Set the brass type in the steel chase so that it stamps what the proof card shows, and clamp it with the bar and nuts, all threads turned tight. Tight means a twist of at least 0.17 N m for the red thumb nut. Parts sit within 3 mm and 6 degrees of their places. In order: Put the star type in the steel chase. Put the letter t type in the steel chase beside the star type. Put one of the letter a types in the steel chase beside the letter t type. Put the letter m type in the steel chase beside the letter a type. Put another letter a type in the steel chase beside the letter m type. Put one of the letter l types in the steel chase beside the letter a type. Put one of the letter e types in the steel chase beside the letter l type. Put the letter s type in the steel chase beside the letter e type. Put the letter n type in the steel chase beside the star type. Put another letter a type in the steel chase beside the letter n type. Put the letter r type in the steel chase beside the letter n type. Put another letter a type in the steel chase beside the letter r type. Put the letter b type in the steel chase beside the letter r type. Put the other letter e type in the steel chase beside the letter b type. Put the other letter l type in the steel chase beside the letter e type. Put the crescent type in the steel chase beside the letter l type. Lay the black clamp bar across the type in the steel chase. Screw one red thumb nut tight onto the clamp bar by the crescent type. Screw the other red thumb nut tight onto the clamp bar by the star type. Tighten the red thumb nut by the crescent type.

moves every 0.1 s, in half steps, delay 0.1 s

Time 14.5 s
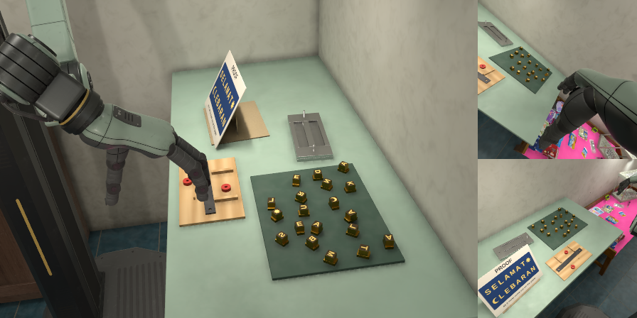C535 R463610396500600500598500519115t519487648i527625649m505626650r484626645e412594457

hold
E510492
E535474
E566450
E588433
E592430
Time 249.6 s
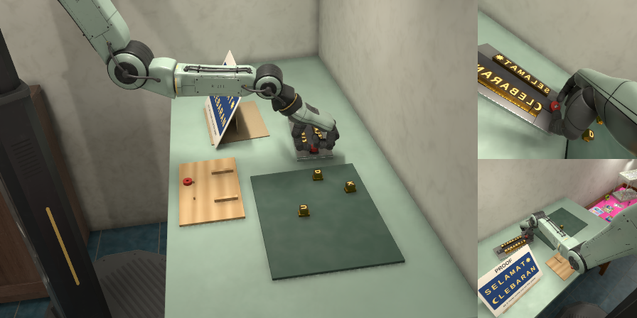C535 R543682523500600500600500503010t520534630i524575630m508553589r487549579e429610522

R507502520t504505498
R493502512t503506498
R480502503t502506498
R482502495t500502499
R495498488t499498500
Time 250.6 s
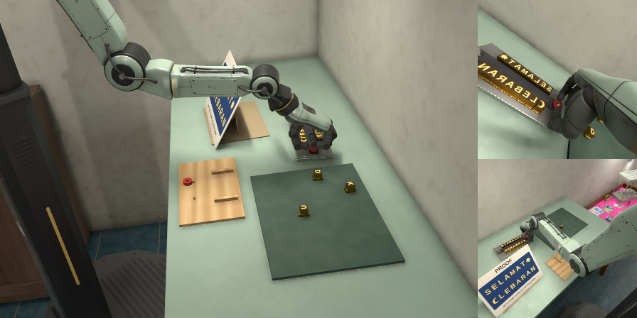C535 R542683523501600500600499503009t523537628i524578631m508553589r487549579e426611522

R508504496
Ri500496499
R502500500
hold
R500500500
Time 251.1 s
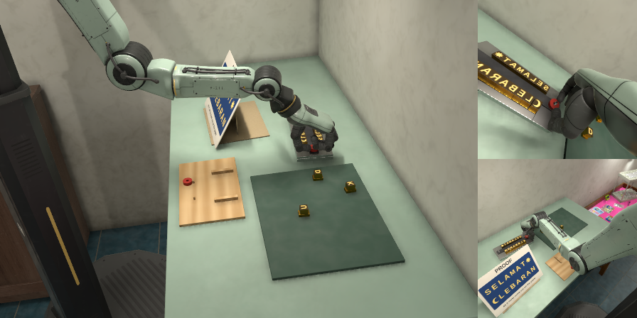C535 R543683522500600500600500503007t523537629i524574630m508553589r487549579e428610522

Ri499500500
R508500500
R514500501i499501500
R510500506
R505502514i500501500
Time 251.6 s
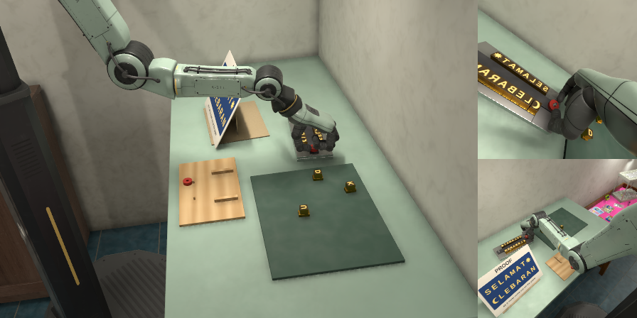C535 R543683522500600500600500503009t522535630i524574630m508553589r487549579e429610522

R505502518t501503499i500501500
R507502522t502503499
R507502522t503504498
R507502520t503505498
R495502514
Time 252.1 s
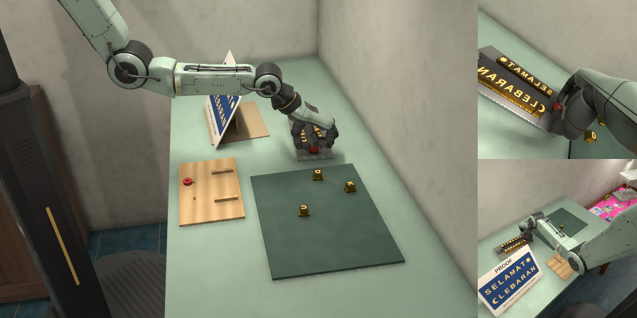C535 R543683525500600500600500503011t520534630i524575630m508553589r487549579e429610523

R480502503t502506497
R480502493t501502499
R495498488t500499501
R499500482t499498501
R499500478t499498501i500497499
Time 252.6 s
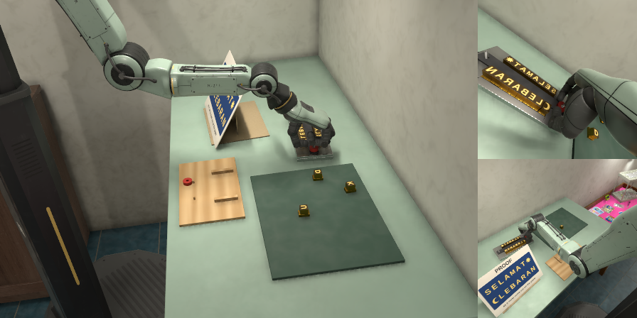C535 R541683526501600500600499503007t523539628i524578631m508553589r487549579e426611523

R497502476
R495502480i500495498
R509502488
R522502497i500495498
R518502507
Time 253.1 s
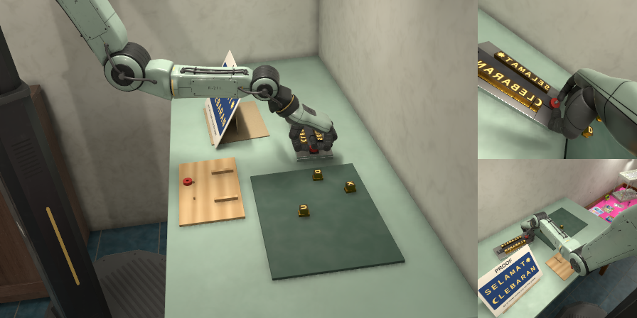C535 R542683522501600500600499503008t523537629i524576630m508553589r487549579e427610522

R507500512i500500501
R503500518t501504499i500502501
R505500522
R507502522t504505498
R505502522
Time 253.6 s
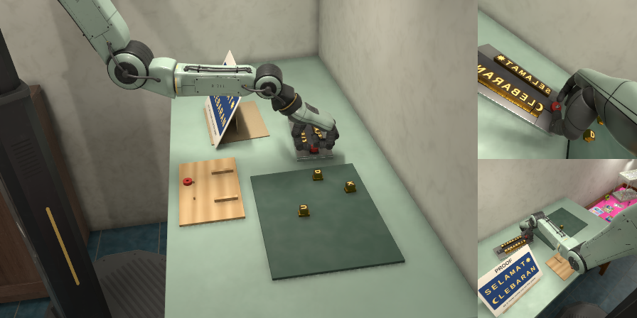C535 R543683524500600500600500503011t519534630i524575630m508553589r487549579e429610523

R493502516t505506498
R482502505t503506498
R482502493t500502499
R495498486t499498500
R499500480t498497501
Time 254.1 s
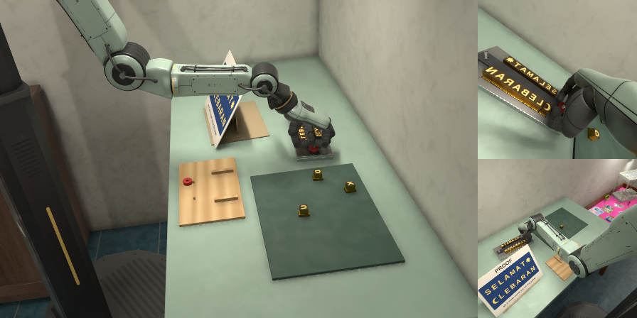C535 R541683527501600500600499503006t524540628i524576631m508553589r487549579e426611524

R499500476i499498499
R497500474i499496499
R495500478
R501502488i500496499
R506504498i500496499
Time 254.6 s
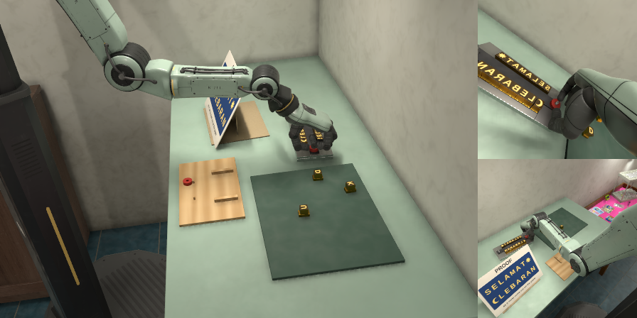C535 R541682522501600500600499503009t522537629i523578631m508553589r487549579e426611522

R508504500i500496499
Ri500497499
hold
Ri499500500
R498496500t500499500i499502500
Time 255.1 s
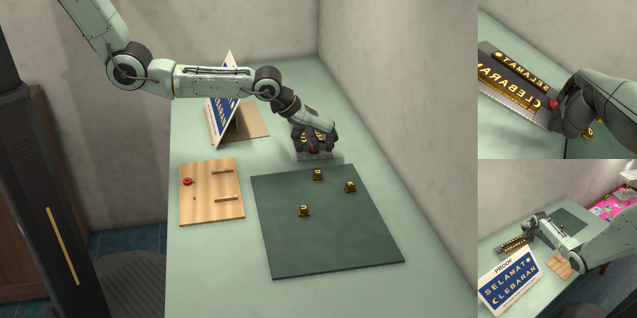C535 R543683521500600500600500503007t522537629i524573630m508553589r487549579e428610522

R500486500t500495500i498507500
R498472500t500492501i498510500
R482458495500498500500i499508500
R460452490500496500500t500496500
R433462483500492502500t500499499
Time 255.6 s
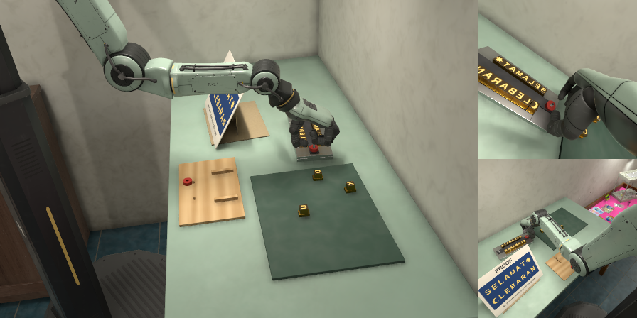C535 R541677521501600500600499504019t522530629i523583630m508553589r487549579e425611522

R411472478500490502500
R397484473500488500500
R393492473500486502500
R391498473500486502500
R391500473500488502500
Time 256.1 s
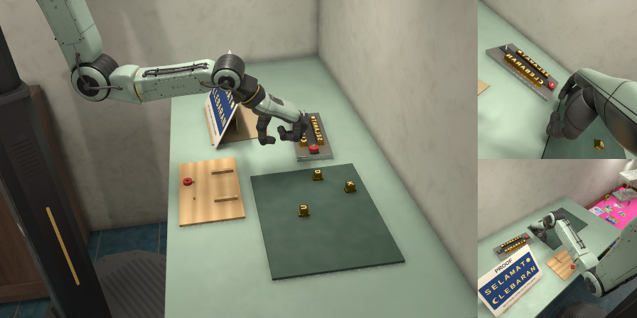C535 R517670514501600500599499513020t522529629i523584630m508553589r487549579e403616522

R391502473502488502500
R391502471502488502500
R391504471500488502500
R393504473500486502500
R395506473500486504500
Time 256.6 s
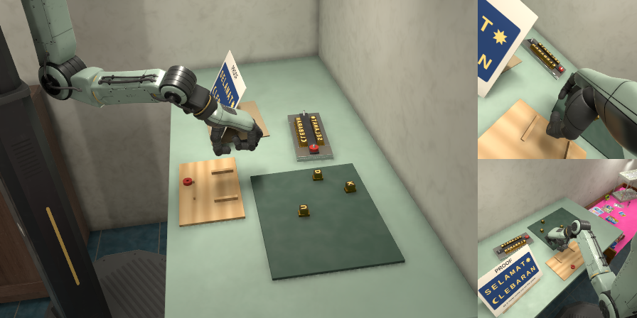C535 R487670506502600500597498525020t522529629i523584630m508553589r487549579e380617530

R401510475498488504500
R413516478498490502500
R425520480500492502500
R443526485500494502500
R460532490500494504500
